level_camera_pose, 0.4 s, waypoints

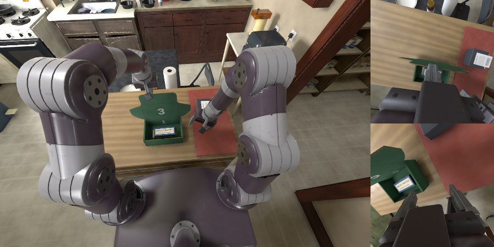R 73 639 387, -26 95 15, 93 29 -22, 84. L -168 486 493, -4 93 37, 99 0 11, 0. Base. Head -6 58. Camera 1715, 0 85 53, 100 0 0
R518660347474595515593529478084 L458621373496593537599500511000 B500500500 E500500

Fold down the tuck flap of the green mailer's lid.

R523659347474595518576532444084 L458622373496593537599500510005
